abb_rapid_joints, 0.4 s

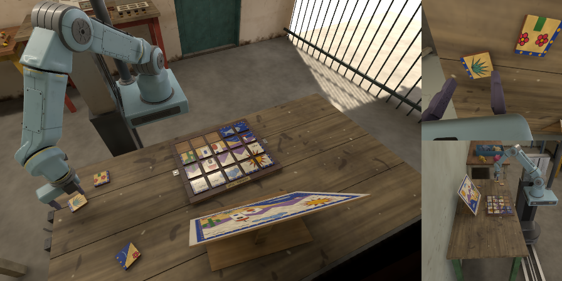R joints 124 47 -9 96 -2 45 -81, -291 -421 47, 0 1 -100, 93 37 0, 62. Torso joints 530. Base. Camera 8 -899 656, 22 63 -75, 93 -37 -4
MoveAbsJ [123.8,46.9,-8.8,95.8,-2.0,44.6,-80.6], vmax, fine, tool0;
g_MoveTo 62.2;
Set_torso [529.6];
Set_base [0.0,0.0,0.0];

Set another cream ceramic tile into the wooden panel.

MoveAbsJ [124.2,49.6,-8.0,96.9,-0.4,40.1,-80.0], vmax, fine, tool0;
Set_base [-0.5,0.0,0.0];
